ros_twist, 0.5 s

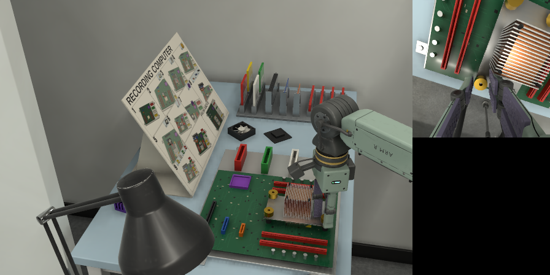R 511 161 62, 0 0 -100, 34 -94 0, 27. Base. Camera 509 1024 809, 24 -81 -54, -97 -25 -5

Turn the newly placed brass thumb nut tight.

twist: {linear: {x: 0.000, y: 0.001, z: -0.001}, angular: {x: 0.00, y: 0.00, z: -1.62}}
gripper: {position: 0.013}
cmd_vel: {linear: {x: 0.000, y: 0.000}, angular: {z: 0.000}}
